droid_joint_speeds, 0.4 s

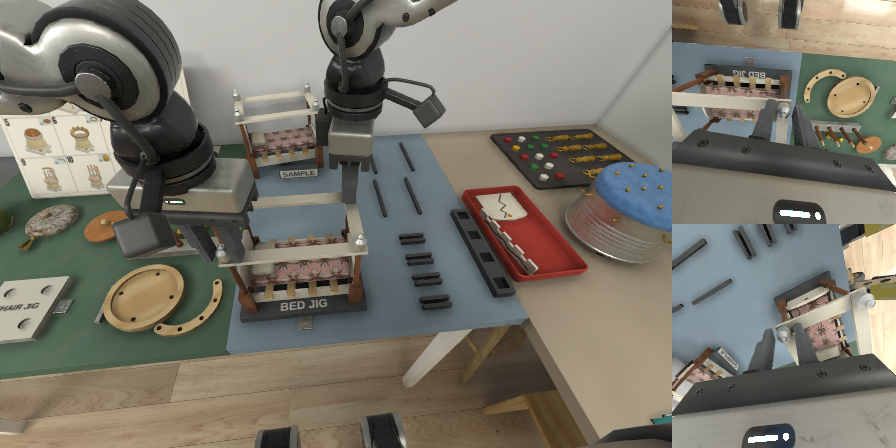R joints 134 12 -135 100 -45 58 160, 422 -64 176, 0 0 -100, -97 23 0, 27. L joints 111 38 -100 126 -74 83 -104, 323 107 176, 0 0 -100, 16 99 0, 25. Torso joints 374. Base. Head -6 49. Camera 117 -9 444, 66 -7 -75, -11 -99 0

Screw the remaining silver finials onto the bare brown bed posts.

[-0.02, 0.01, 0.03, -0.01, -0.02, 0.02, -0.10, 0.75, 0.01, 0.02, -0.01, 0.00, 0.01, -0.02, 0.19, 0.75, 0.000, 0.000, 0.000, 0.000, 0.00, 0.00]
